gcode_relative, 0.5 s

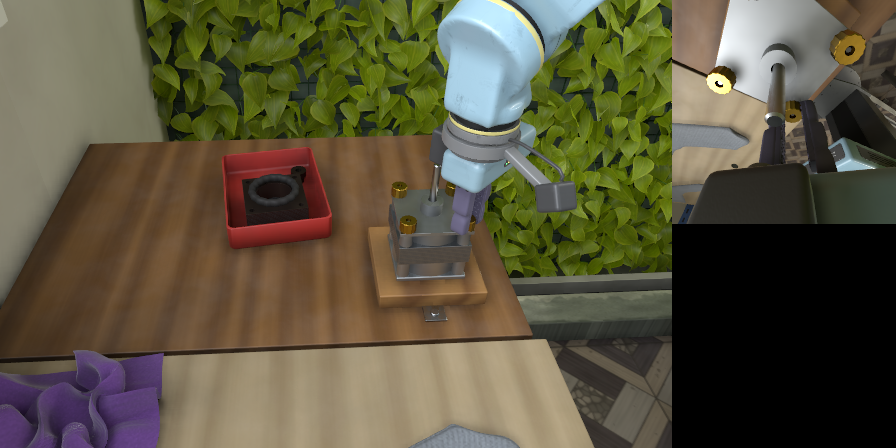R 457 -224 105, 1 0 -100, -74 -68 -1, 16. Camera 618 214 463, -5 -77 -63, -100 6 1

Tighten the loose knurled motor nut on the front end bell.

G91 G1 X0.0 Y-7.7 Z-0.1 A0.0 B0.5 C-63.5 S0.0
